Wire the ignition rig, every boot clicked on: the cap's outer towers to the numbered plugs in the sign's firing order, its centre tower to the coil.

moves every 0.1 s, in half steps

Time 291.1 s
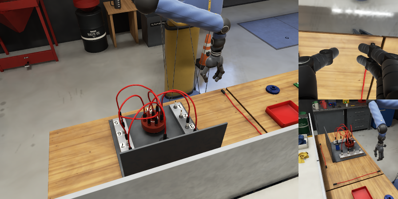C542 R590718536500600500595500530042t500467676i515532678m485531678e493588525

B500512500
hold
hold
hold
hold
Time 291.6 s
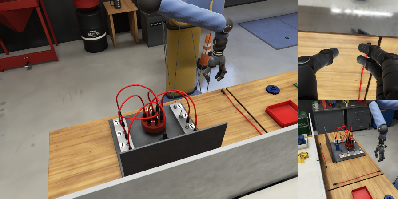C542 R593718537500600500595500530042t500467676i515532678m485531678e496588526

R506496504
hold
hold
hold
R512502504500504500500t500503500i500496500m500497500
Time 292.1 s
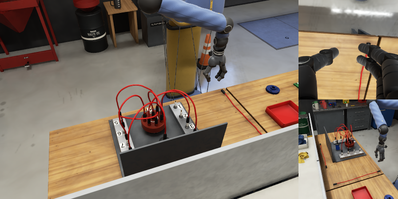C542 R593718537500600500595500530042t500467676i515532678m485531678e496588526

R526506505500506500500t500505500i500495500m500495500
R548512506i500495500
R566518506502498500500t500505500i500495500m500495500
R574528506502494500500t500503499i500497499m500497499
R568534506500494500500t500515495i500488496m500488496
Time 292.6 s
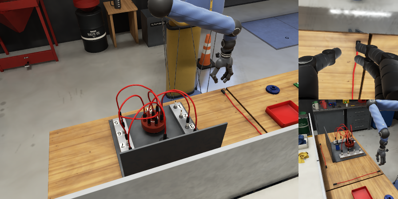C542 R606723538500600501596500529030t500473676i515525678m485525678e510593523

R550534504498498500500t500506499i500495499m500496499
R530530505t500514495i500489497m500489497
R514522504t500493503i500505502m500505502
R504516504498500498500e502508500
Re498500500
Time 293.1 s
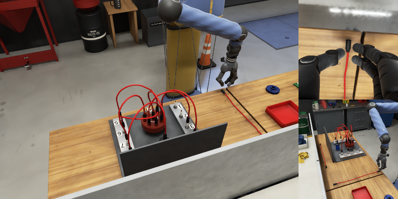C542 R614731538500600501595500530015t500481674i515519676m485519676e519599522

Rm500503501
hold
R502500502
hold
hold
